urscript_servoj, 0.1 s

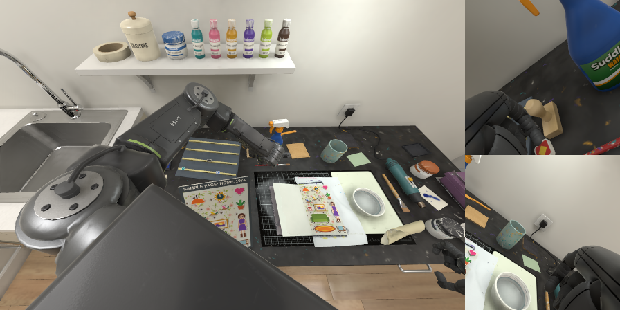R joints -50 52 42 130 70 -40 -9, 378 -380 234, 28 9 -96, 91 28 30, 22, tips 14 15 90, 14 63 92, 6 37 62, -8 34 55, -18 33 50. L joints 81 22 -122 89 48 -77 134, 529 148 82, -1 0 -100, -68 -74 1, 5, tips 15 -26 90, 15 -50 91, 5 -37 53, -9 -36 47, -18 -35 42. Torso joints 796. Base. Head 31 54. Camera 115 36 696, 49 31 -81, 52 -85 0
servoj([-0.8762, 0.9080, 0.7254, 2.2685, 1.2234, -0.6986, -0.1571]) # right
rq_move(185) # right
set_thumb([0.014, 0.015, 0.090]) # right
set_index([0.014, 0.063, 0.092]) # right
set_middle([0.006, 0.037, 0.062]) # right
set_ring([-0.008, 0.034, 0.055]) # right
set_little([-0.018, 0.033, 0.050]) # right
servoj([1.4091, 0.3847, -2.1359, 1.5579, 0.8408, -1.3499, 2.3362]) # left
rq_move(238) # left
set_thumb([0.015, -0.026, 0.090]) # left
set_index([0.015, -0.050, 0.091]) # left
set_middle([0.005, -0.037, 0.053]) # left
set_ring([-0.009, -0.036, 0.047]) # left
set_little([-0.018, -0.035, 0.042]) # left
set_torso([0.796])
set_base([0.000, 0.000, 0.0000])
set_head([0.5493, 0.9497])

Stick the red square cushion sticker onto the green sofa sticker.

servoj([-0.8766, 0.9075, 0.7264, 2.2704, 1.2234, -0.6994, -0.1560]) # right
rq_move(184) # right
servoj([1.4267, 0.3042, -2.1598, 1.4649, 0.9182, -1.3402, 2.3665]) # left
rq_move(255) # left
set_thumb([0.015, -0.031, 0.088]) # left
set_index([0.016, -0.043, 0.088]) # left
set_little([-0.018, -0.035, 0.043]) # left
set_head([0.5481, 0.9488])
